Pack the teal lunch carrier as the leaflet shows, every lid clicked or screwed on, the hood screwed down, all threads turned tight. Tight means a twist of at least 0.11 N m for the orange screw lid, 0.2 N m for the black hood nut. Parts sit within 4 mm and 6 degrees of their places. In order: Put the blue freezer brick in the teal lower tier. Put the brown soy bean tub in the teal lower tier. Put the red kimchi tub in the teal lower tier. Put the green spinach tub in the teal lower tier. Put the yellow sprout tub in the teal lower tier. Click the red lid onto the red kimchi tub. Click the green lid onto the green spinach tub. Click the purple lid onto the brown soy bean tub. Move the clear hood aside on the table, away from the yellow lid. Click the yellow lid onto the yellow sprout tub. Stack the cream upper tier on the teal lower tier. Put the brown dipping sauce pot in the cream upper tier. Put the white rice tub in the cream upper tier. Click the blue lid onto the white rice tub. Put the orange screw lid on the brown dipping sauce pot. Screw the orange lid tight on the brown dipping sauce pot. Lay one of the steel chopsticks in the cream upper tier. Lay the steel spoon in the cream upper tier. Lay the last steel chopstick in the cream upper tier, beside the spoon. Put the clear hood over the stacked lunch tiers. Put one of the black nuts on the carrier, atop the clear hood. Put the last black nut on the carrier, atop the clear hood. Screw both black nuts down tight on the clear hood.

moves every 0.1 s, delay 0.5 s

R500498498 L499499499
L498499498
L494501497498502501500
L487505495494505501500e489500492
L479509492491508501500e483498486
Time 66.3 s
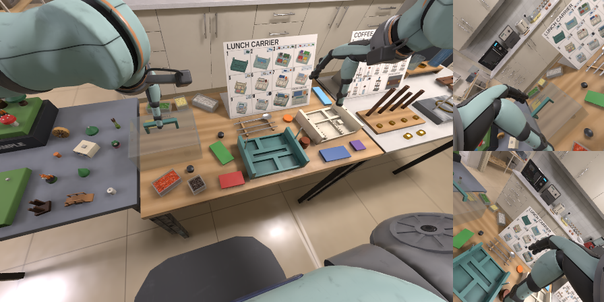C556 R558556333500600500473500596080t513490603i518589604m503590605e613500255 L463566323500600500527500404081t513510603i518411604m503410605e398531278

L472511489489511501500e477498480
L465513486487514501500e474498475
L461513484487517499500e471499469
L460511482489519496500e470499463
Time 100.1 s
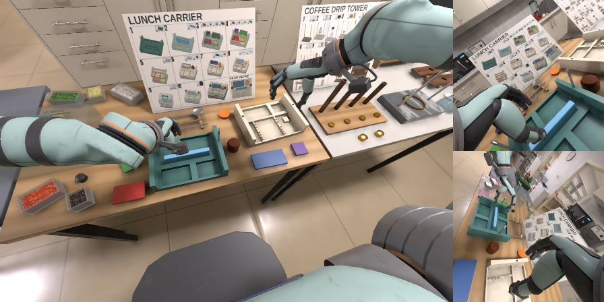C559 R542573332500600500411500545055t512505605i518573606m503573605e618519276 L470596313520598506510504401052t513493605i518428605m503428605e392547271

L465503481500518503500
L465503481500518504500
L465503482500518504500
L465503482500518503500
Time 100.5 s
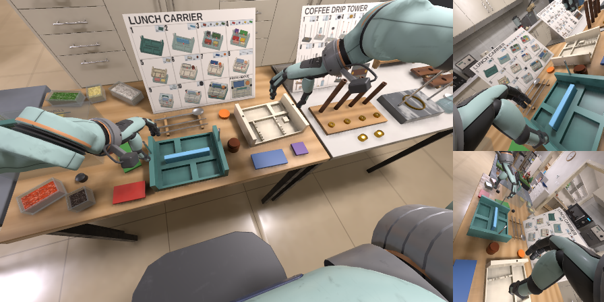C559 R542573332500600500411500545055t512505605i518573606m503573605e618519276 L455591306516599503485505401059t513496604i518425605m503425605e378540255

L465503482500518503500
L465503482501517503500
L465503481501517504500
L465503481500518504500
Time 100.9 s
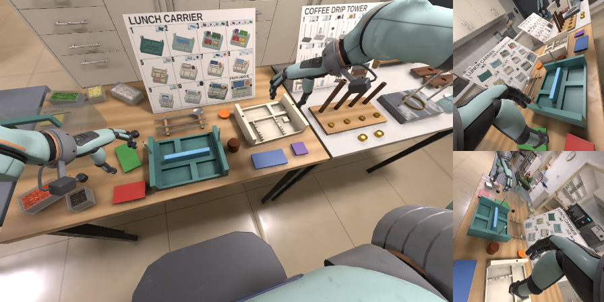C559 R542573333500600500411500545055t512505605i518573606m503573605e618519276 L440593298511599500458505409059t513496604i518425605m503425605e369535234

L465504481500518503500
L468506483500517503500
L472510485500514503500
L482515490500509502500
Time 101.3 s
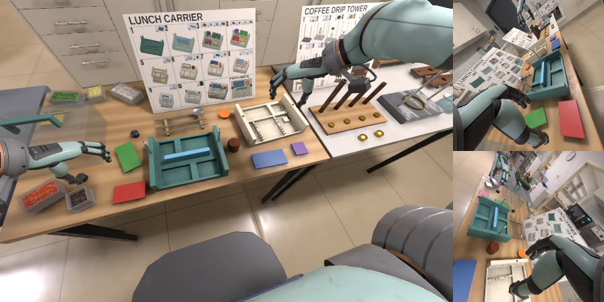C559 R542573333500600500411500545055t512505605i518573606m503573605e618519276 L424595291506600500436504423059t513496604i518425605m503425605e367530217

L492516495
L498510497
hold
L501499499
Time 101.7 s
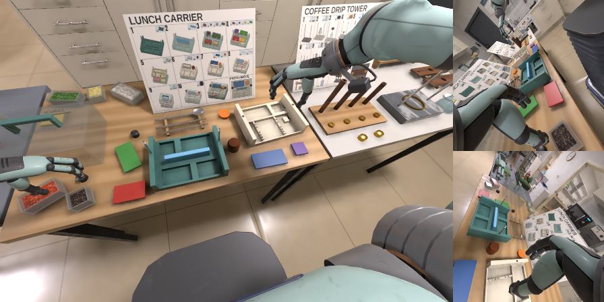C559 R542573333500600500411500545055t512505605i518573606m503573605e618519277 L409597284501600501418502443059t513496604i518425605m503425605e368527208

hold
hold
hold
hold
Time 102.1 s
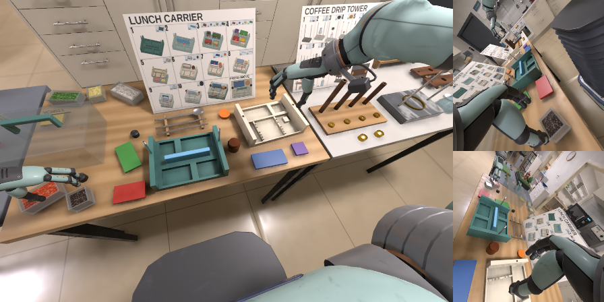C559 R542573333500600500411500545055t512505605i518573606m503573605e618519276 L406603282501600500415501447059t513496604i518425605m503425605e368528207

hold
L501499500
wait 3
L501508499
L502517498
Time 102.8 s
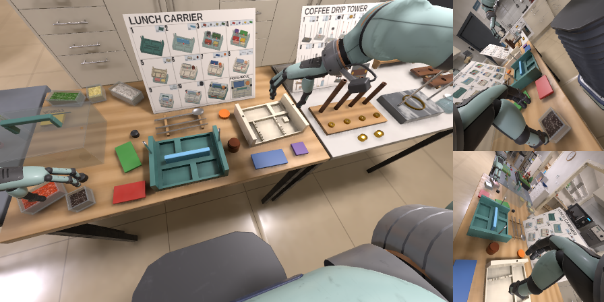C559 R542573333500600500411500545055t512505605i518573606m503573605e618519276 L406603282500600500415500447059t513496604i518425605m503425605e367528208

L502522498
L501523499t500496500i500503500m500503500
L500521500t500494500i500505500m500505500
L501518499i500505500m500505500
L501510498500500501500t500495500i500505500m500505500
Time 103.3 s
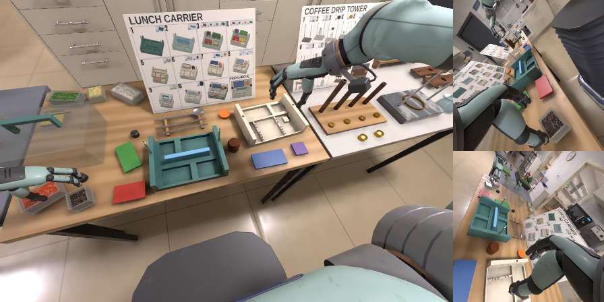C559 R542573333500600500411500545055t512505605i518573606m503573605e618519277 L406605282500600500415500447059t513496604i518425605m503425605e367529209

Lt500501500i500505500m500505500
Li500505500m500505500
Li500505500m500500499
Li500505500m500498500
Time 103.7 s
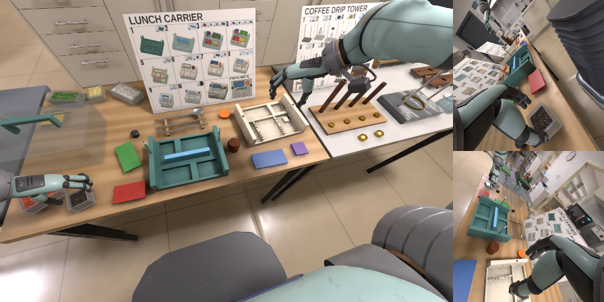C559 R542573333500600500411500545055t512505605i518573606m503573605e618519276 L406615282501600500415501447053t513493604i517427605m503428605e366534212

Lt500496500i500501500m500501500
Lt500490500i500503500m500504500
Lt500485499i500506499m500506499
L500497499t501485499i500509499m500505499
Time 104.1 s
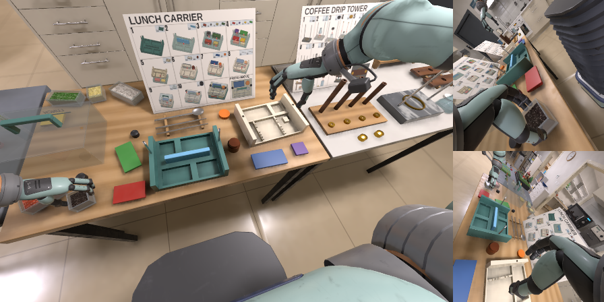C559 R542573333500600500411500545055t512505605i518573606m503573605e618519276 L406618282500600500415500447047t513492604i517433605m503433605e366535213

L500490499t501485498i500510498m500506499
L500480500m500507499
L501467500
L503457500500499500500m500506499
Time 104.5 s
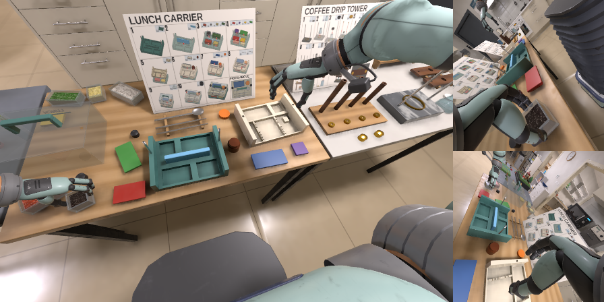C559 R542573333500600500411500545055t512505605i518573606m503573605e618519276 L406618282500600500415500447045t513492605i518435605m503434605e366535213

L508454505500495500500
L513456511500491499500
L520468517500486499500
L524481520499483500500
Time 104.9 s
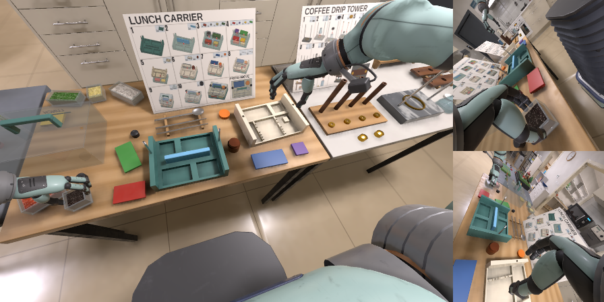C559 R542573333500600500411500545055t512505605i518573606m503573605e618519276 L406614282500600500415500447043t513491605i518435605m503435605e366533211

L525489521499482500500e498502523
L525491521500482500500
L526491520501482499500
L526492519501482499500
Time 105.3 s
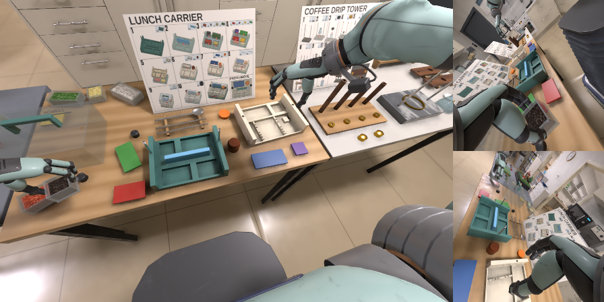C559 R542573333500600500411500545055t512505605i518573606m503573605e618519277 L409595285500600500419500441043t513491604i518435605m503435605e368526208

L526492520501481500500
L525492520501481500500
L525492520501482500500
L525492520501482500500
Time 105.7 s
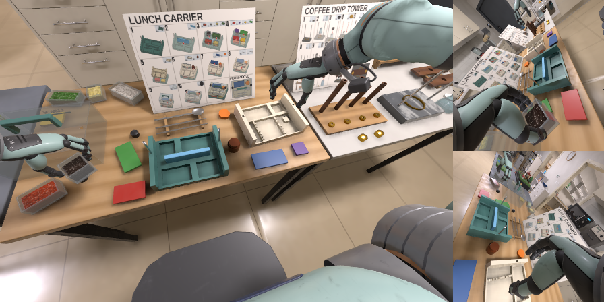C559 R542573333500600500411500545055t512505605i518573606m503573605e618519276 L420589294499600499438498422043t513491604i518435605m503435605e367527217

L525492520500481500500
L525492520500481500500
L525492520501482500500
L525493520501482500500
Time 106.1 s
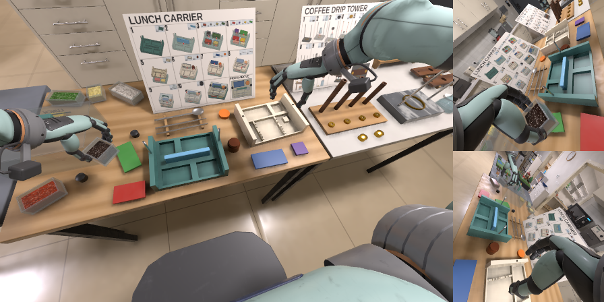C559 R542573333500600500411500545055t512505605i518573606m503573605e618519276 L431586303500600499462499407043t513491604i518436605m503435605e369529232

L525499520500482500500
L525508519500483500500
L519525514500487500500
L511541508501492500500
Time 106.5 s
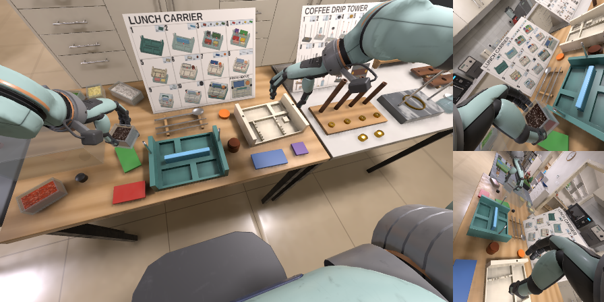C559 R542573332500600500411500545055t512505605i518573606m503573605e618519276 L443583312500600499490499401043t513491604i518436605m503435605e377529250

L504546503501496500500
L500544499
L498535497
L499524497e500515501
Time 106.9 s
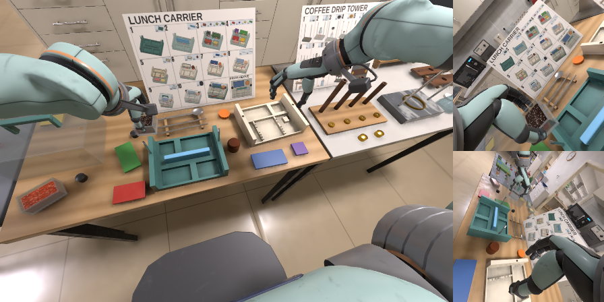C559 R542573332500600500411500545055t512505605i518573606m503573605e618519276 L454583322500600499517499401043t513491604i518436605m503435605e390527267

L499512498
hold
hold
hold
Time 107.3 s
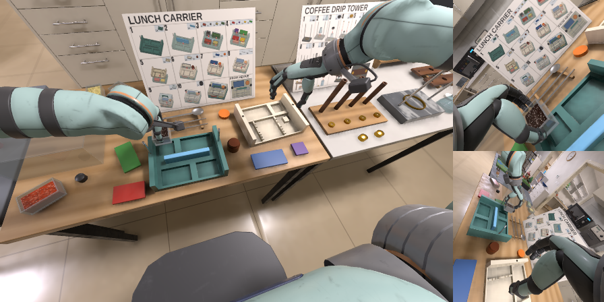C559 R542573332500600500411500545055t512505605i518573606m503573605e618519276 L457602324499600500525500403043t513491604i518435605m503435605e396539274

hold
hold
hold
L499499498
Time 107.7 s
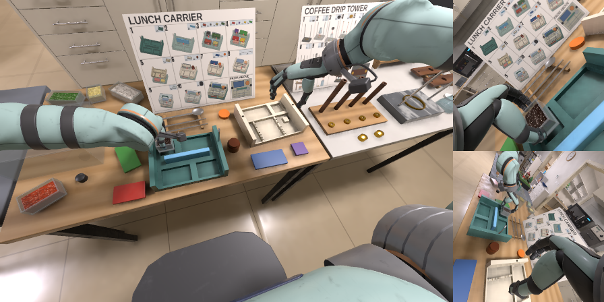C559 R542573332500600500411500545055t512505605i518573606m503573605e618519276 L457609324500600500524500403043t513491604i518436605m503435605e396543274

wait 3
L500499499
L500502499500500501500
L500504499500500502500
L500504498500500502500
L499503498500500502500
L499503499
L500504499
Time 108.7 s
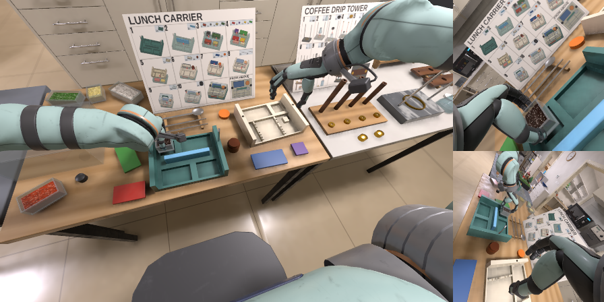C559 R542573332500600500411500545055t512505605i518573606m503573605e618519276 L457610324500600500524500403043t513491604i518436605m503435605e396543274

L500504499
L500504499
L499504499
L499504499
